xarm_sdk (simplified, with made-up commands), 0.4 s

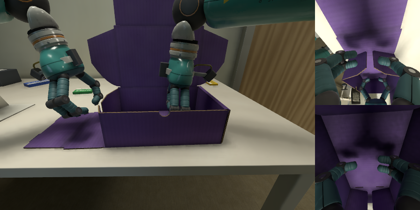R 502 -37 27, 0 12 -99, -100 -5 -1, 43, tips 0 -31 129, 12 29 130, -12 29 130. L 488 166 52, -4 -34 -94, 99 -15 1, 43, tips 0 31 129, 12 -29 130, -12 -29 130. Base. Head 0 24. Camera 192 0 197, 91 0 -41, 0 -100 0
right.set_servo_cartesian([502.0, -36.6, 26.5, -179.5, 6.9, -86.9])
right.set_gripper_position(288)
right.move_thumb(0.0, -30.8, 129.0)
right.move_index(11.5, 29.0, 130.4)
right.move_middle(-11.5, 29.0, 130.4)
left.set_servo_cartesian([487.8, 165.7, 52.1, 179.4, 20.2, 81.4])
left.set_gripper_position(288)
left.move_thumb(0.0, 30.6, 129.3)
left.move_index(11.5, -29.3, 130.3)
left.move_middle(-11.5, -29.1, 130.3)
base.move(0.0, 0.0, 0.0)
head.move(0.0, 24.1)

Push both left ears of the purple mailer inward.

right.set_servo_cartesian([501.9, -36.2, -5.0, -179.5, 6.9, -87.0])
right.set_gripper_position(286)
right.move_thumb(0.0, -30.7, 129.1)
right.move_index(11.5, 29.1, 130.3)
right.move_middle(-11.5, 28.7, 130.3)
left.set_servo_cartesian([487.8, 165.5, 52.1, 179.4, 20.2, 81.4])
left.set_gripper_position(289)
left.move_thumb(0.0, 30.7, 129.4)
left.move_middle(-11.5, -29.0, 130.4)
